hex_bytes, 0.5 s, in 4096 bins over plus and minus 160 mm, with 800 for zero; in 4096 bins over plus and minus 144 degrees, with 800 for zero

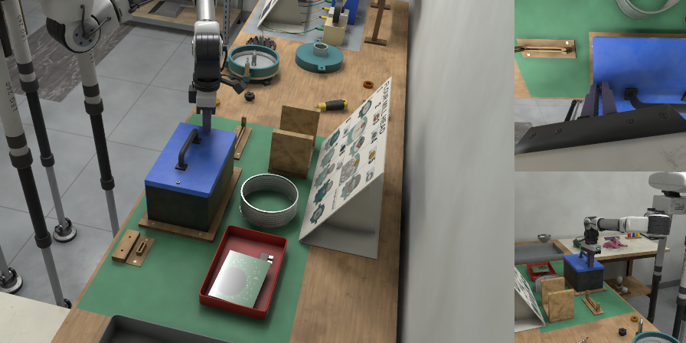R -77 812 1148, 0 100 0, 2 0 -100, 8. Base. Camera 967, 4 64 77, 100 -7 0

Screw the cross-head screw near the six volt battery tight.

800805800800802B8EFFF800800800
